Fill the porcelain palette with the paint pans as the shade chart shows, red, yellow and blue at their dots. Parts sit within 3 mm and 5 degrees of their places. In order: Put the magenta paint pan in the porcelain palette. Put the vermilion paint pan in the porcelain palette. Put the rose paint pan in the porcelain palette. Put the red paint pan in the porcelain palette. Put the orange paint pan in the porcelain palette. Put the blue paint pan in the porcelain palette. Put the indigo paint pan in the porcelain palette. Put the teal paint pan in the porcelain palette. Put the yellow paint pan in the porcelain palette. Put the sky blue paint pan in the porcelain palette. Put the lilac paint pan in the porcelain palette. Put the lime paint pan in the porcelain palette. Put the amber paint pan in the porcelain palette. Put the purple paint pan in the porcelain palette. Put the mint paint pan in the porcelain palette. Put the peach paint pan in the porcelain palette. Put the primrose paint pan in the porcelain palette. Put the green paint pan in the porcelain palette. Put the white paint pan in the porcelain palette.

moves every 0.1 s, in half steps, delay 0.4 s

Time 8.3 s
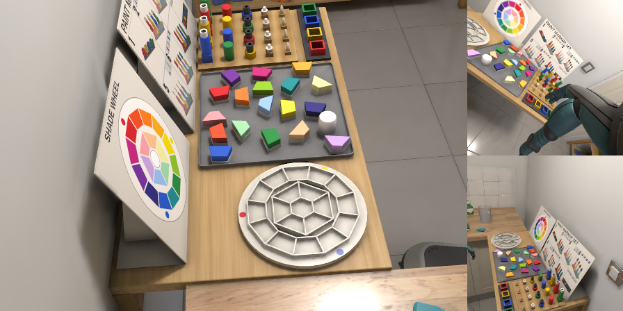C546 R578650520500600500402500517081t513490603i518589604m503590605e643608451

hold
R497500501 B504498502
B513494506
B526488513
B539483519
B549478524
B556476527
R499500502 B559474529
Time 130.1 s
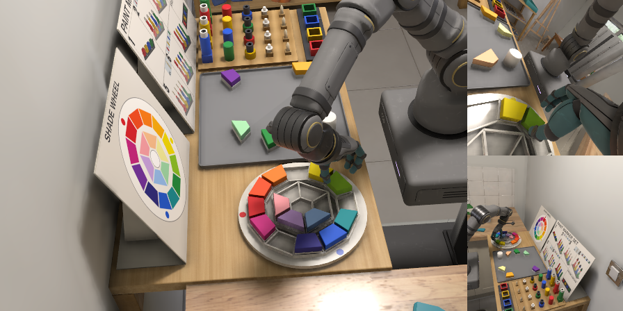C546 R528694421500600500585500552040t513513605i518565606m503566606e553623464

R491496644501600498500
R490498646501602498500
R490500646501600498500
R491500644502600501500
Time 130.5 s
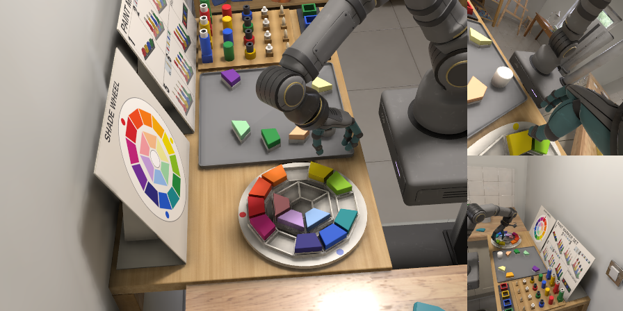C546 R527688436500600500598500519040t513513605i518565606m503566606e561617472

R491500644502600501500
R490500646500600500500
R490500646501600498500
R491504642501598498500
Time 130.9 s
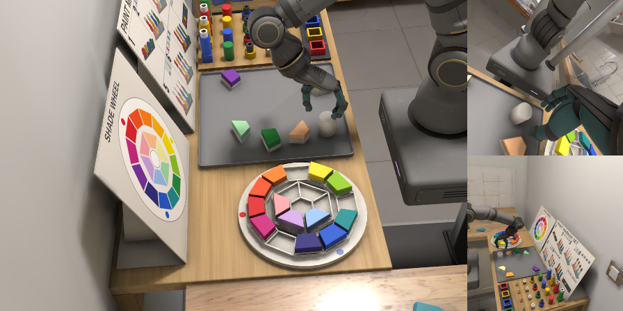C546 R525688461500600499591500458040t513513605i518565606m503566606e572613480

R493508626503588499500
R492512606502574501500
R495518575502552501500
R496524550500534500500
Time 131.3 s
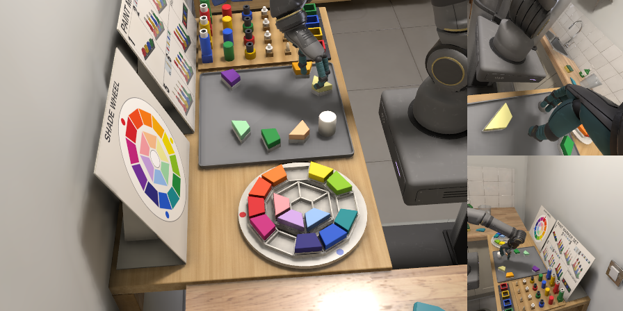C546 R523688487500600499548499412040t513513605i518565606m503566606e576612485

R497532525500518500500
R496536509
R499526502
hold
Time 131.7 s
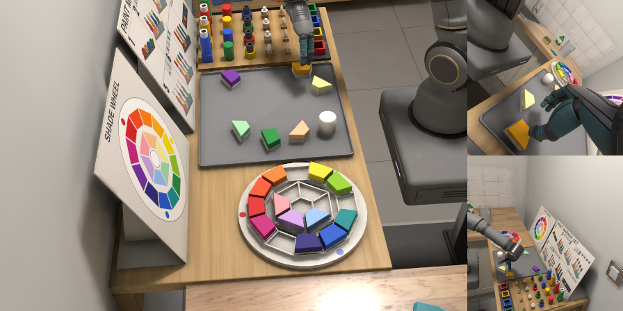C546 R522690507500600500501500400040t513513605i518565606m503566606e576613491

R500502500
hold
hold
hold
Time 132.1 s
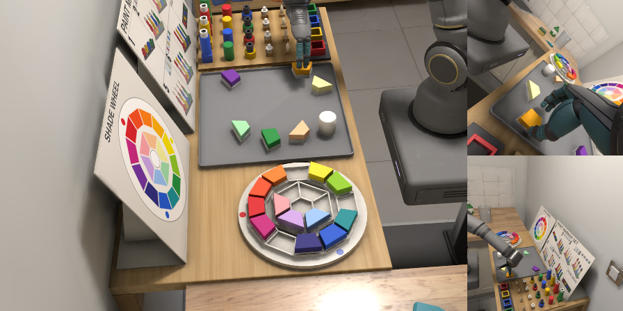C546 R521696511500600499493500400040t513513605i518565606m503566606e575615494

hold
R499500497
hold
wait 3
R500518500
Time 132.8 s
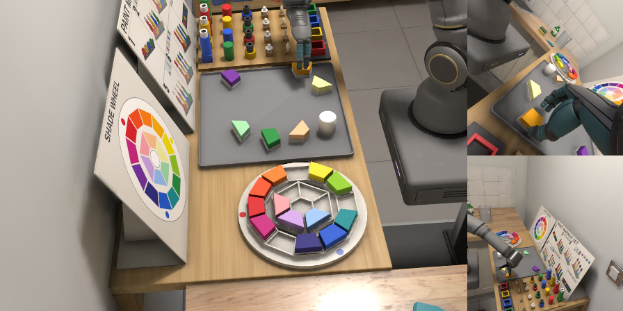C546 R522696510500600500493500400040t513513605i518565606m503566606e575615494

R498534499
R498538499500498500500
R498528499
R500516500
hold
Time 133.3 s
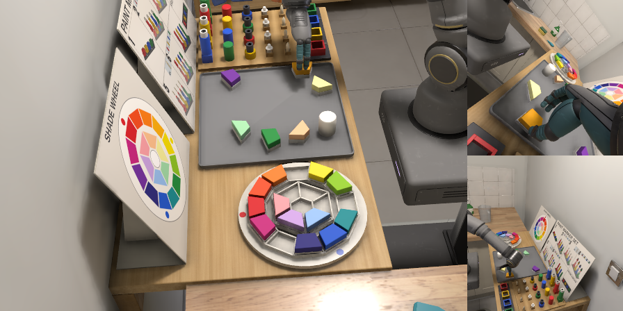C546 R522697510500600500493500400040t513513605i518565606m503566606e575615494

hold
hold
Rt500504500i500496500m500496500
Rt500507500i500494500m500494500
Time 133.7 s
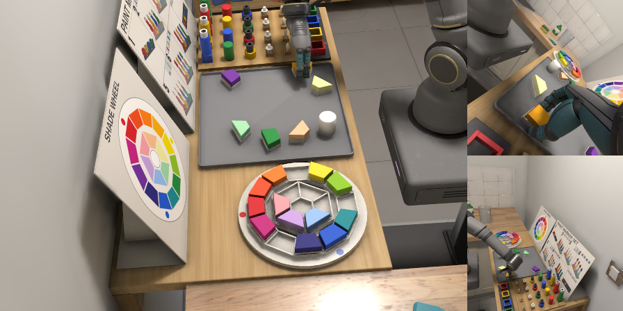C546 R521702510500600500494500400040t513513605i518565606m503566606e573616496

Ri500494500
Rt500503500i500497500
Rt500511497i500492498m500496498
Rt502523492i500485495m500492497
R500492500t503531488i499480493m501489496
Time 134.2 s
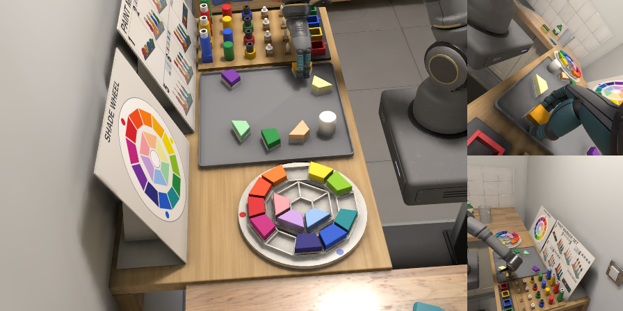C546 R521703510500600500494500400034t513516605i517562606m503563606e573616496

R500458500t503529489m501490497
R499424497
R497420486t503527490
R494438466t502523492i501484495m500492497
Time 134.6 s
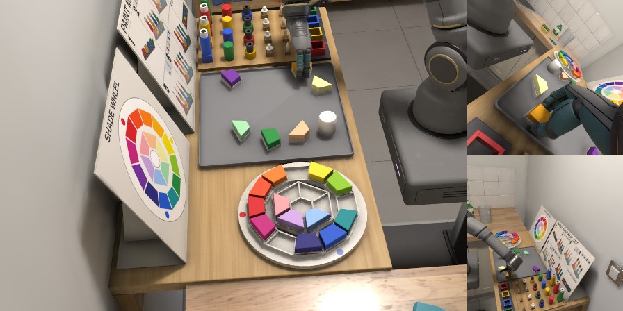C546 R521703510500600500494500400026t513520604i518558605m503559605e573616496

R488462436t501520494i501486496m500493498
R484474406500498500500t501517495i500488497m500495498
R481484380500496500500t501514496i499490498m500495499
R477490361t501512497i499491498m500496499
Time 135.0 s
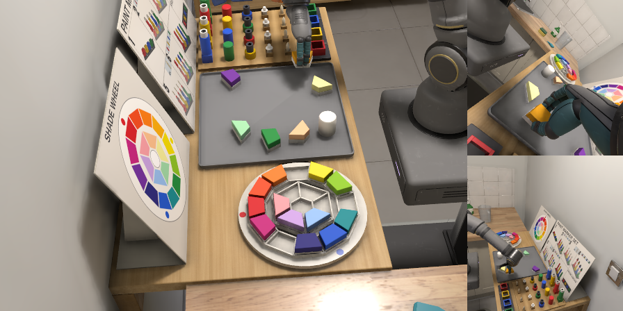C546 R521693509500600500494500400025t513521604i517558605m504559605e576614492

R477494352498496499500t501511497i500491498
R477496352t501512497
R477498352500496500500t501517496i500488497m500494498
R477500352t502520494i499486496m500493498
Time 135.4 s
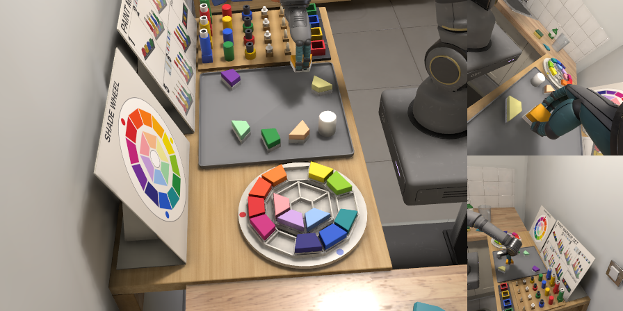C546 R519687495500600500495500400026t513521604i518559605m503559605e580611485

R477500350499496502500t502521494i499485496m500492498
R478502355i499486496
R478504370497496501500t502520494m500493498
R481506390t502519495i500488497m500494498
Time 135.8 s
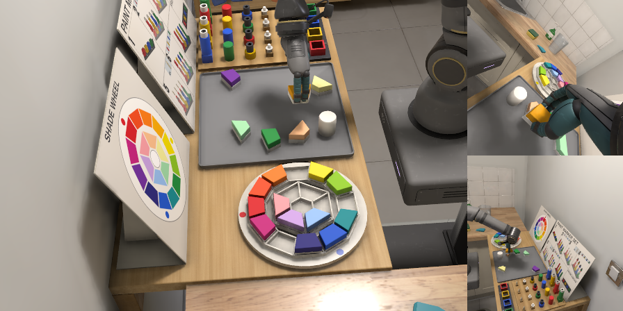C546 R515686468501600500497500400026t513520604i518559605m503559605e583609478

R487510422t502517495i500489497m501495498
R491514450t501516496
R494526476t501515496i499490497
R496536492
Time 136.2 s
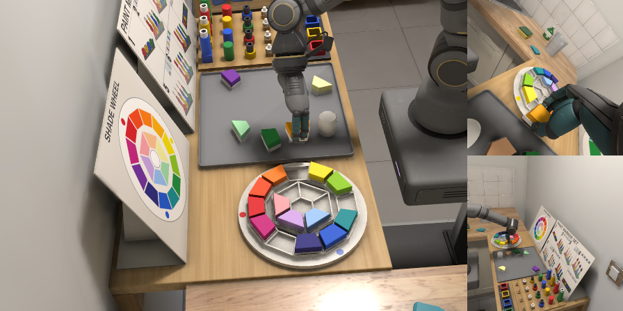C546 R512687445500600501499501400025t513520604i517558605m503559605e581610475

R497530501
Rt501516495i500489497
R499502502t501518495i500488497
Rt502519495
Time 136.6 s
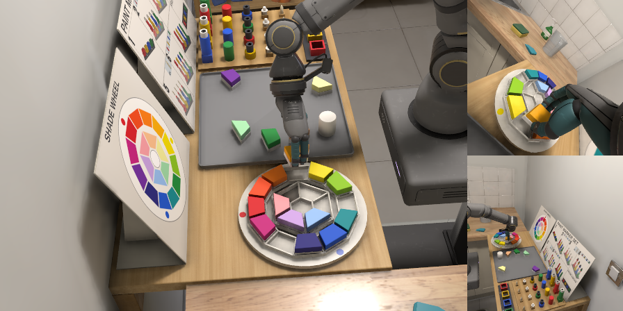C546 R510689430500600500500500400026t513520604i518558605m504559605e576611475

Rt502521494i499486496m500493498
R499500502
R501506503
R500514504t502520494i500487496
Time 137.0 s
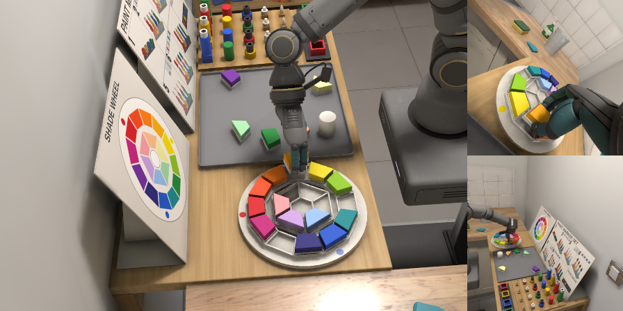C546 R510693430500600500500500400026t513520604i518558605m504559605e574612476

R500520504
R499524502t502519494m500494498
R499524502
R500520500
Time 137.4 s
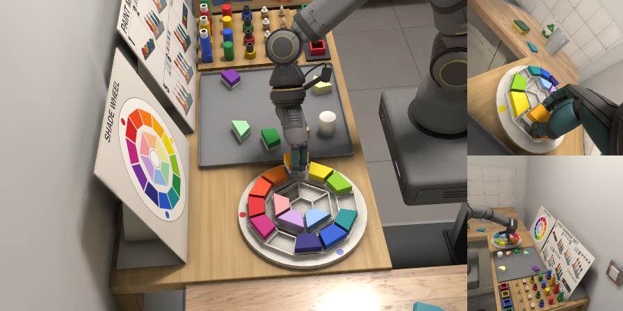C546 R510694430500600500500500400025t513520604i517558605m504559605e574612476

R499516502
R500514500
hold
hold
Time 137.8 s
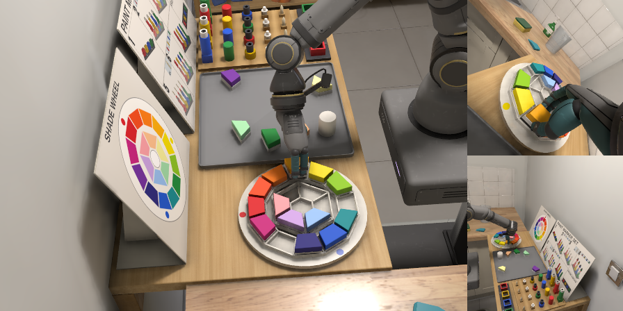C546 R510698431500600500500500400025t513520604i518558605m504559605e572612476

hold
Rt501515496i499490497m500495498
Rt500505499i500497499m500498499
Rt500499500i500501500m500501500
